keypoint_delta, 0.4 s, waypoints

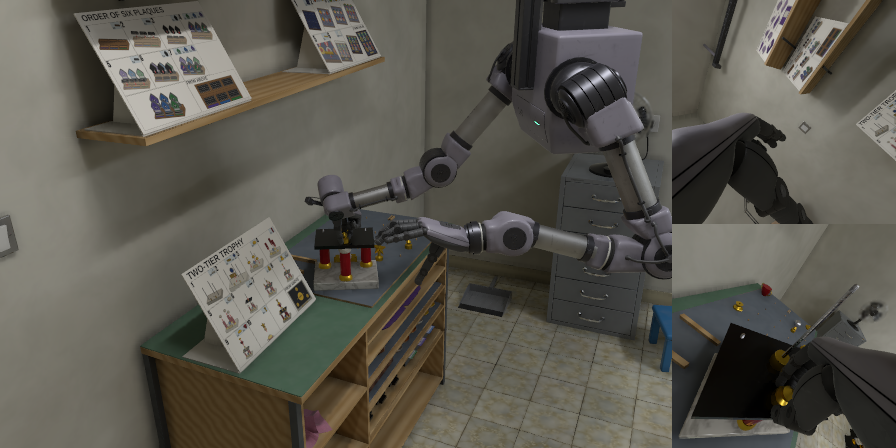R -10 794 1805, -1 100 -1, 43 1 90, 22, tips 12 27 124, 22 64 125, 5 65 125, -11 40 63, -27 38 57. L 107 548 1129, -75 65 -6, 65 74 -18, 96, tips 15 12 123, 26 -105 124, 5 -106 125, -16 -106 122, -40 -102 103. Base. Camera 975, -2 38 92, 100 4 0

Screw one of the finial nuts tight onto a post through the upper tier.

R500501499543501496464501503t502499500i500501500m500499500r500500502l500500501 L501500500501501500500501500 B500500500
